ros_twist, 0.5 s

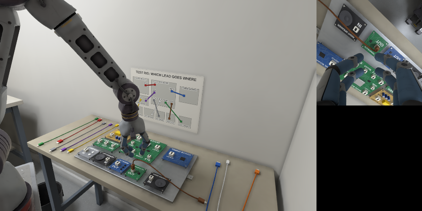R 737 -56 113, 15 1 -99, -90 42 -13, 22, tips 19 -19 146, 18 19 147, -18 20 147, -18 -20 147. Base. Camera 435 -581 531, 57 74 -35, 80 -60 3

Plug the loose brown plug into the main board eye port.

twist: {linear: {x: 0.069, y: -0.132, z: 0.022}, angular: {x: 0.51, y: -0.49, z: -1.56}}
gripper: {position: 0.022}
thumb: {thumb_x: 0.000, thumb_y: 0.000, thumb_z: 0.000}
index: {index_x: 0.000, index_y: 0.000, index_z: 0.000}
middle: {middle_x: 0.000, middle_y: 0.000, middle_z: 0.000}
ring: {ring_x: 0.000, ring_y: 0.000, ring_z: 0.000}
cmd_vel: {linear: {x: 0.000, y: 0.000}, angular: {z: 0.000}}
